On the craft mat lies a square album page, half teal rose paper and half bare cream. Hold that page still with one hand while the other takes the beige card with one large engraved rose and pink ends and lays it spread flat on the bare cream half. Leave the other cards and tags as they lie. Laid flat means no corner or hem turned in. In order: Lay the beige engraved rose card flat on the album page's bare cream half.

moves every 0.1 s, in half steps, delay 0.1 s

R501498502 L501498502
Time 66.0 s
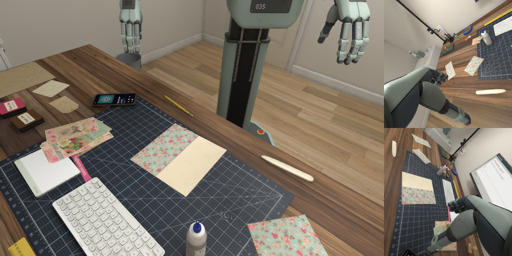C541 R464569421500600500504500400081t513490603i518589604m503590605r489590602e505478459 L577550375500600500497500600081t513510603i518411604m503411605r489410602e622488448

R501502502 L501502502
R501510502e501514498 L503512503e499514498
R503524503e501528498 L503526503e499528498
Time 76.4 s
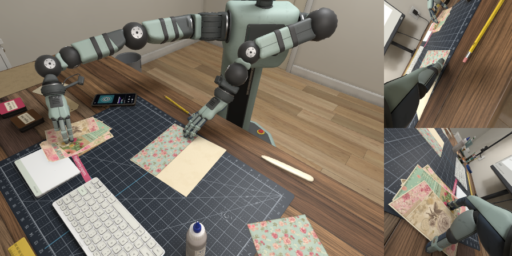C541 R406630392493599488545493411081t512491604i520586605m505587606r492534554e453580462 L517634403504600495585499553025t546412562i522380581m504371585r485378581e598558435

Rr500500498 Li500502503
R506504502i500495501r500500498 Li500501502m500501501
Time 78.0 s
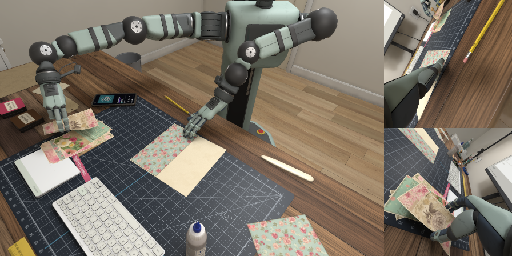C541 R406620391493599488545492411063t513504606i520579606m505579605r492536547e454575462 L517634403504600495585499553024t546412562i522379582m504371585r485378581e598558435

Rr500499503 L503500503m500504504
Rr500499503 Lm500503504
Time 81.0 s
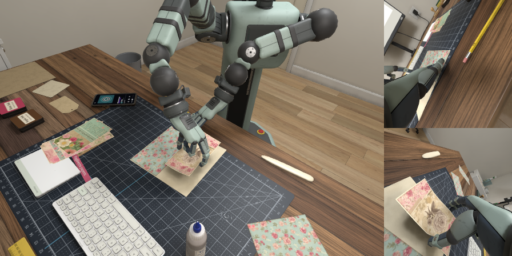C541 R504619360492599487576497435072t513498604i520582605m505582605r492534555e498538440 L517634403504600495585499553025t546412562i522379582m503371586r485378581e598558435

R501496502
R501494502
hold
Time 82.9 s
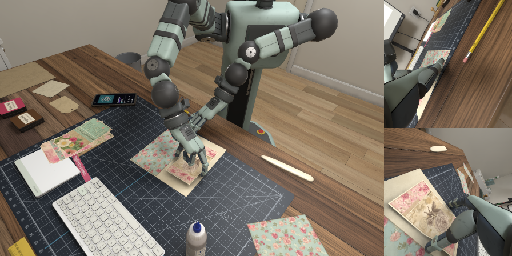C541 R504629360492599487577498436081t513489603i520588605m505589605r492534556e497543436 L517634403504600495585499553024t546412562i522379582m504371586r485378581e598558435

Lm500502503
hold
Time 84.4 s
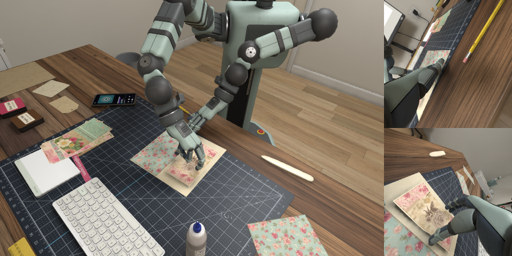C541 R502626362497600493579498438059t513503606i520575605m505575605r492534556e493544437 L517634403504600495585499553024t546412562i522379582m503371586r485378581e598558435

Rt500503498i500490500m500489500
Rt500506499i500489500
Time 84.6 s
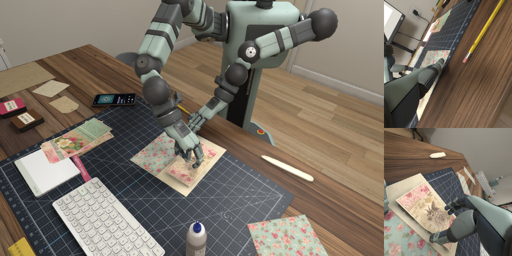C541 R501626362498600495579499438054t513504605i520571605m505569605r492534556e493545437 L517634403504600495585499553024t546412562i522379582m503371586r485378581e598558435

Rt500509500i500495500m500495500
Rt500511500i500495500m500496500
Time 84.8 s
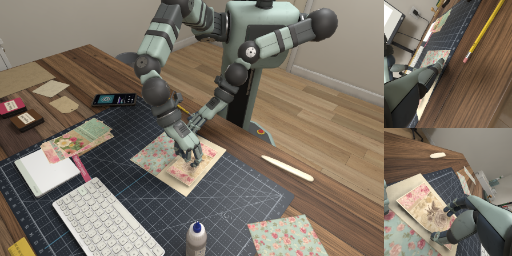C541 R501626362498600495579499438045t513507604i520564605m505564605r492534556e493545437 L517634403504600495585499553024t546412562i522379582m504371586r485378581e598558435

Rt500502500i500498500m500498500
Rt500505499i500495499m500495499r500500499 Lm500502502
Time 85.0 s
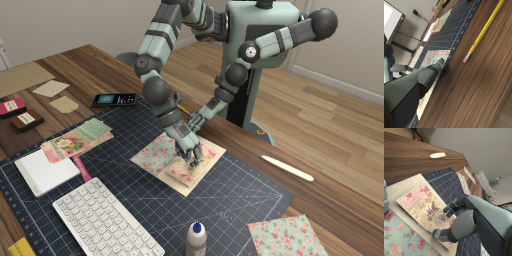C541 R501626362498600495579499438036t513513605i520563605m505562605r492534556e493545437 L517634403504600495585499553024t546412562i522379582m504371586r485378581e598558435

Rt500501500i500499500m500499500r500499500
R504500501
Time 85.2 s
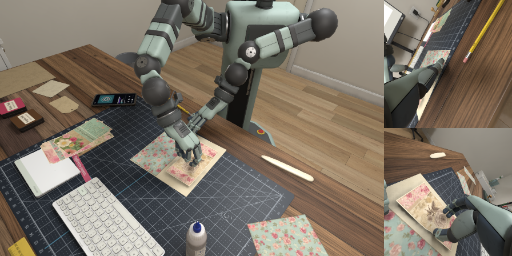C541 R501626362498600495579499438033t513514604i520560605m505560605r492534555e493545437 L517634403504600495585499553024t546412562i522379582m504371586r485378581e598558435

Rt500505500i500498500m500499500r500500499
Rt500501500i500501500m500501500r500501500
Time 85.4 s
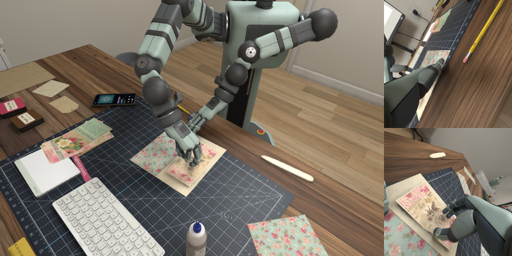C541 R502626362498600495579499438033t513515605i520561605m505560605r492533556e493545437 L517634403504600495585499553024t546412562i522379582m504371585r485378581e598558435

R501498502t500503500i500499500m500499500
Rt499500500i500501500m500501500r500500501
R501502502501498498500i500501500 Lm500503503
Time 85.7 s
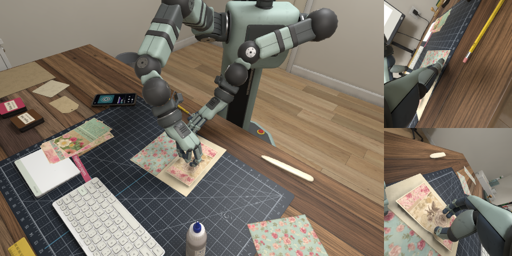C541 R502626362498600495579499438030t513517604i520560605m505560605r492534555e493545437 L517634403504600495585499553024t546412562i522379582m504371585r485378581e598558435

R499510502499498496500
R498516501
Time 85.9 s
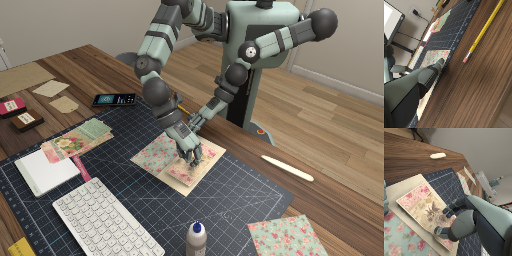C541 R502626362499600495579498439030t512517604i520561605m505560605r492534556e492545437 L517634403504600495585499553024t546412562i522379582m504371585r485378581e598558435

R499516502501500498500 Lm501503504
R501510502501500498500 Lm501502503
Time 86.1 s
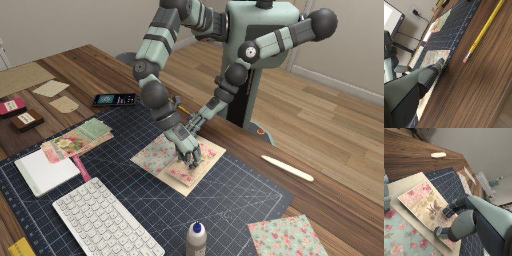C541 R501629362500600495579497439031t512517604i520561605m505561605r492534556e491548436 L517634403504600495585499553024t546412562i522379582m503371585r485378581e598558435

R501510502t501500500 Lm501503504
R501510502
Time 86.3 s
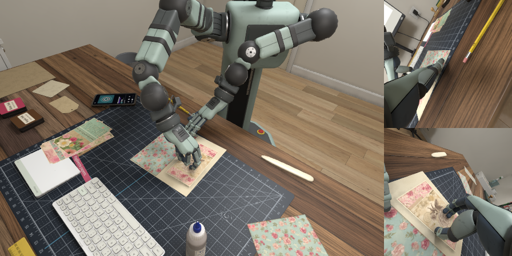C541 R501629362500600495579497439031t512517604i520561605m505561605r492534556e491548436 L517634403504600495585499553024t546412562i522379582m504371586r485378581e598558435

Rt501501500 Lm500503503
Lm501502502
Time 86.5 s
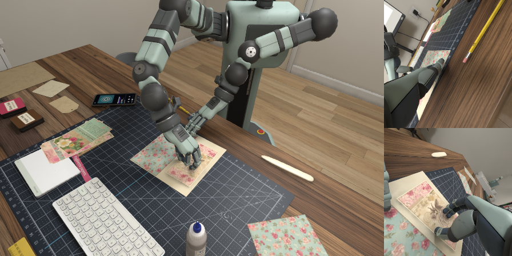C541 R501629362500600495579497439031t512517604i520561605m505561605r492534556e491548436 L517634403504600495585499553025t546412562i522379582m504371586r485378581e598558435

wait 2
R501504502
R501500502
R501496502t502502500
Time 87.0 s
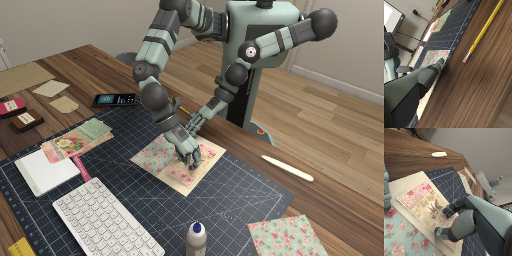C541 R501629362500600495579497439031t512517604i520561605m505561605r492534556e491548436 L517634403504600495585499553025t546412562i522379582m504371585r485378581e598558435

R501486502
R501462502 Lm500503503
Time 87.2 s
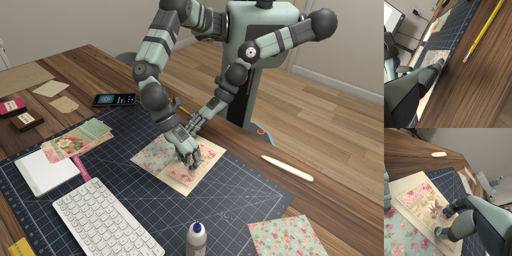C541 R501629362500600495579497439031t512517604i520561605m505561605r492534556e491548436 L517634403504600495585499553025t546412562i522379582m504371585r485378581e598558435

R497438503t500498500i500502500m500503500
R478416504t499494500i500505500m500506500 L501494502
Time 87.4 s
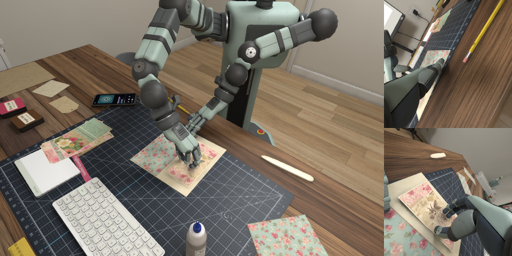C541 R501626362500600495579497439030t514519604i520561605m505561605r492534556e491547437 L517634403504600495585499553024t546412562i522379582m504371586r485378581e598558435

R454406507t499490500i500509500m500509500 L501488502
R433410509t499488500i500511500m500511500 L502474501
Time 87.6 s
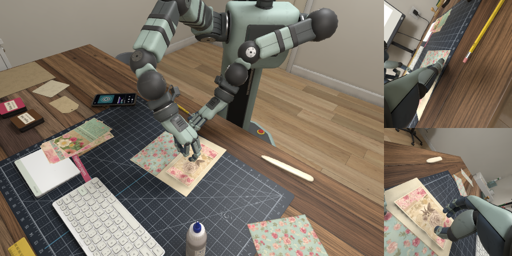C541 R499618362500600495579497439034t513517604i520563605m505563605r492534556e490543439 L517633403504600495585499553024t546412562i522379582m504372586r485378581e598558435

R422422510t500488500i500511500m500511500 L506458502m500499500
R433442509t500488500i500511500m500511500 L516440501m500498498
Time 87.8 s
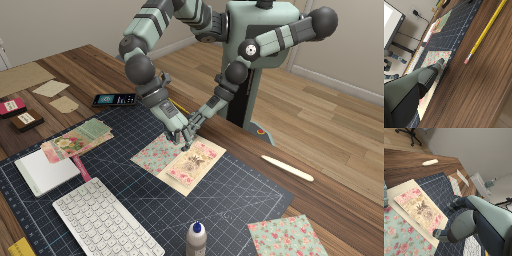C541 R492608363500600495579497439047t513510604i520570605m505569605r492534556e486542443 L517631403504600496585499553023t546412562i522379582m504374588r485378581e598557436

R451458508t500488500i500511500m500511500 L529428502m500498498
R477476506t500488499i500511499m500511500 L545430503
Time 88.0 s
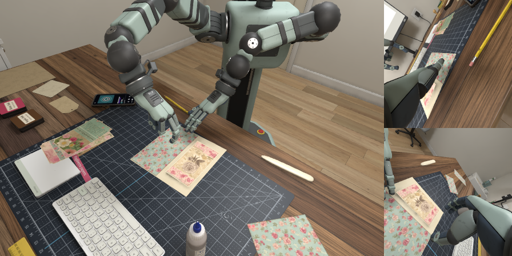C541 R484602363501600495579496439061t513503604i520576605m505576605r492534556e481543445 L518626403504600496585499553024t546412562i522379582m504372587r485378581e600553436

R495490503t500490499i500509499m500510500 L553440504m500501500e552466501
L547456502e544478499
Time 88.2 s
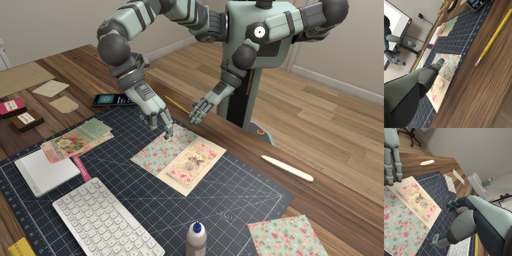C541 R481599364501600495579496439076t512495604i520584605m505583605r492534556e479544446 L522618403504600495585499553024t546412562i522379582m504373588r485378581e604548437

L535470502
L518484503m500496495
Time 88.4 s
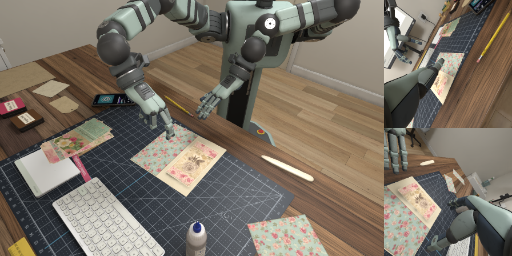C541 R481599364500600495579497439081t513490603i520589604m505589605r492534556e479544446 L527613403504600495585499553023t546412562i522379582m504375590r485378581e610545437

hold
hold
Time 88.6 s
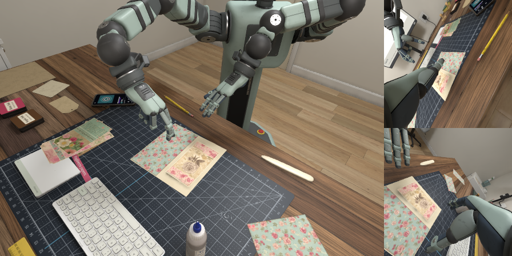C541 R481599364500600495579497439081t513489603i520589604m505589605r492534556e479544446 L529611403504600496585499553023t546412562i522379582m504375590r485378581e612544437

hold
hold
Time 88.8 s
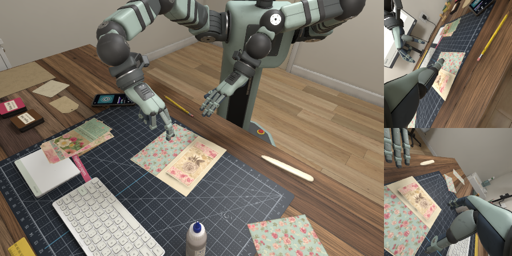C541 R481599364501600495579497439081t513489603i520589604m505589605r492534556e479544446 L529611403504600496585499553023t546412562i522379582m504374589r485378581e612544437

L501498502m500501500
Lm500497496
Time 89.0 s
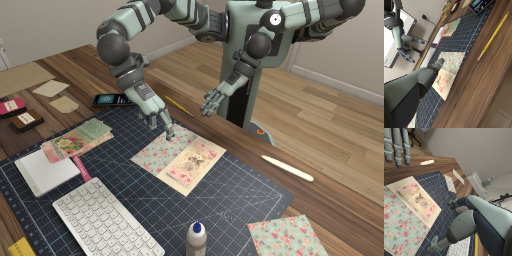C541 R481599364500600495579497439081t513489603i520589604m505589605r492534556e479544446 L529611403504600496585499553023t546412562i522379582m504374589r485378581e612544437

Lm500497496
hold
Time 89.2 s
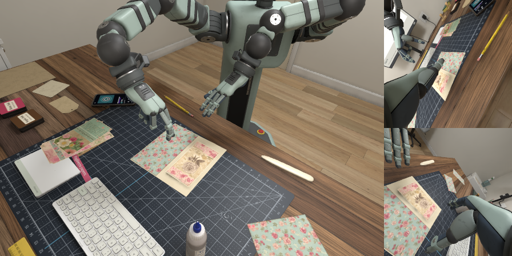C541 R481599364500600495579497439081t513489603i520589604m505589605r492534556e479544446 L529611403504600496585499553022t546412562i522379582m504375591r485378581e612544437

hold
hold
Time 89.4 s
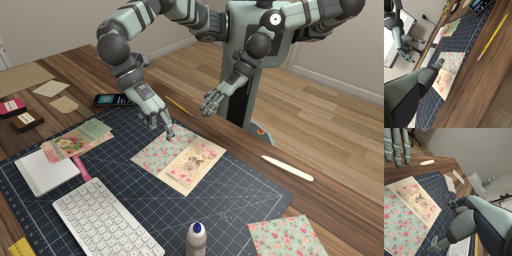C541 R481599364500600495579497439081t513489603i520589604m505589605r492534556e479544446 L529611403504600496585499553023t546412562i522379582m504374590r485378581e612544437

done
